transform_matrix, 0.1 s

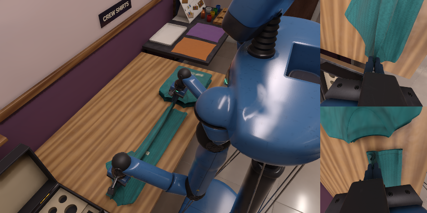R 452 -298 110, 26 0 -97, -97 0 -26, 5. L 451 319 110, 26 0 -97, -97 0 -26, 7. Base. Camera -8 702 1144, 35 -62 -70, -89 -46 -3
right matrix: 0.002 -0.966 0.259 0.452 -1.000 -0.002 0.002 -0.298 -0.001 -0.259 -0.966 0.110; gripper: 0.005
left matrix: 0.001 -0.967 0.256 0.451 -1.000 -0.001 0.000 0.319 0.001 -0.256 -0.967 0.110; gripper: 0.007
base: 0.000 0.000 0.000

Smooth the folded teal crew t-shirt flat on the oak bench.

right matrix: 0.002 -0.966 0.259 0.452 -1.000 -0.002 0.001 -0.298 -0.001 -0.259 -0.966 0.127; gripper: 0.006
left matrix: 0.001 -0.966 0.257 0.451 -1.000 -0.001 0.000 0.319 0.000 -0.257 -0.966 0.126; gripper: 0.006
